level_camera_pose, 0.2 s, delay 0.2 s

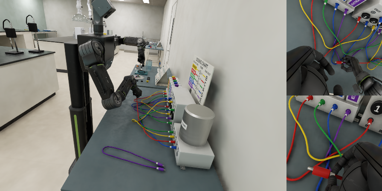R -11 537 1166, -20 87 45, 97 23 -1, 0, tips 14 31 91, 16 45 92, 5 38 53, -9 36 47, -18 35 43. L -5 262 1310, -31 32 -90, -44 -88 -16, 11, tips 14 -23 91, 14 -56 92, 6 -37 62, -9 -33 55, -18 -33 50. Base. Camera 628, 4 41 91, 100 -9 0
R497634542480587545597523499000t500500500i500500500m500500500r500500500l500500500 L499566577469532410456412484011t500500500i500500500m500500500r500500500l500500500 B500500500

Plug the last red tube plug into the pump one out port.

R511629546483584551588536469000t502513492i503488492l501499500 L499566577469532410456412484012m500501500
